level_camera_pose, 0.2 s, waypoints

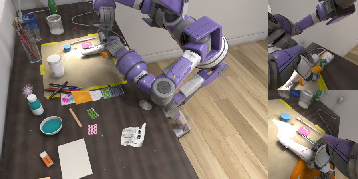R -170 731 1070, 8 97 -21, -35 23 91, 39, tips 15 19 124, 21 72 125, 4 73 125, -12 72 122. L -105 729 1019, -13 91 40, 13 41 -90, 31, tips 15 -15 124, 15 -79 125, 6 -44 74, -10 -40 66. Camera 770, 0 71 70, 100 0 0
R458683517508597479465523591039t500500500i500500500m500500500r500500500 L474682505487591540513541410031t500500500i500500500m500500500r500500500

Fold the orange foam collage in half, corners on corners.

R458683517508597479465523591024t500519496i499490498m500494498r500496499 L474676503488592538514539409031m500500499r500501500
